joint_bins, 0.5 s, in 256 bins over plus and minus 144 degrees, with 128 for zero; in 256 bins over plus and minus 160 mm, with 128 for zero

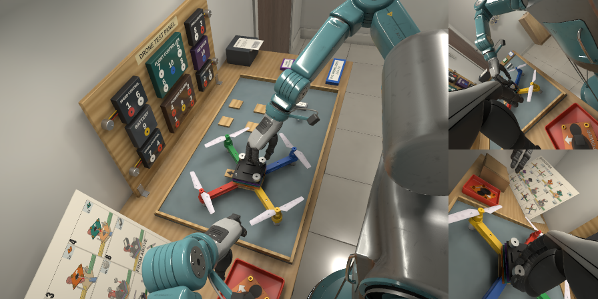R joints 142 45 -134 127 89 -27 19, 463 -120 100, 1 -1 -100, 51 86 -1, 13, tips 15 33 124, 24 62 125, 6 61 125. L joints 131 71 -102 128 123 -63 -32, 395 195 182, 0 0 -100, -8 100 0, 96, tips 15 12 123, 21 -104 125, 4 -106 125. Torso joints 170. Base. Camera 234 378 778, 38 -54 -75, -88 -47 -11

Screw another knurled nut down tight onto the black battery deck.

116 125 145 137 103 92 188 0 128 128 128 128 128 128 128 128 128 128 128 128 128 128 128 128 255 128 128 128 128 128 128 128 128 128 126 128 128 128
